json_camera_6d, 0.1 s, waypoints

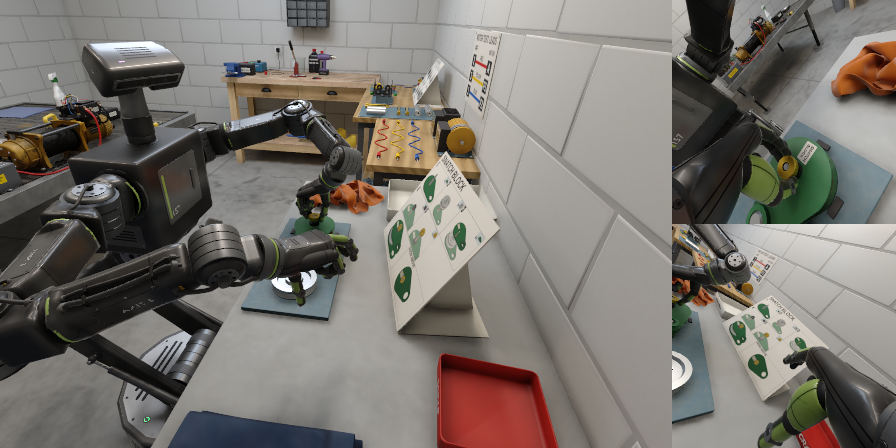R -18 92 627, 35 65 68, 71 -65 25, 96, tips 15 -12 123, 24 105 124, 6 106 125, -10 40 66, -22 39 60. L -62 -24 1041, -2 87 50, 86 28 -44, 28, tips 16 -26 124, 24 -69 125, 6 -69 124, -9 -40 62, -21 -39 56. Base. Camera 575, 2 -87 -50
{"right": {"position": [-0.018, 0.092, 0.627], "rotation": [-0.607, -0.397, 0.688, 0.714, -0.653, 0.253], "gripper": 0.096, "thumb": [0.015, -0.012, 0.123], "index": [0.024, 0.105, 0.124], "middle": [0.006, 0.106, 0.125], "ring": [-0.010, 0.040, 0.066], "little": [-0.022, 0.039, 0.060]}, "left": {"position": [-0.062, -0.024, 1.041], "rotation": [0.517, -0.419, 0.746, 0.856, 0.276, -0.438], "gripper": 0.028, "thumb": [0.016, -0.026, 0.124], "index": [0.024, -0.069, 0.125], "middle": [0.006, -0.069, 0.124], "ring": [-0.009, -0.040, 0.062], "little": [-0.021, -0.039, 0.056]}, "base": [0.000, 0.000, 0.000]}

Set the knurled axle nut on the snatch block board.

{"right": {"position": [-0.019, 0.092, 0.627], "rotation": [-0.607, -0.396, 0.689, 0.714, -0.653, 0.253], "gripper": 0.096, "thumb": [0.015, -0.012, 0.123], "index": [0.024, 0.105, 0.124], "middle": [0.006, 0.106, 0.125], "ring": [-0.010, 0.040, 0.066], "little": [-0.021, 0.039, 0.060]}, "left": {"position": [-0.062, -0.024, 1.041], "rotation": [0.094, -0.495, 0.864, 0.995, 0.060, -0.073], "gripper": 0.013, "thumb": [0.017, -0.041, 0.121], "index": [0.022, -0.062, 0.124], "middle": [0.006, -0.062, 0.123], "ring": [-0.009, -0.040, 0.059], "little": [-0.021, -0.039, 0.053]}, "base": [-0.001, 0.000, 0.000]}
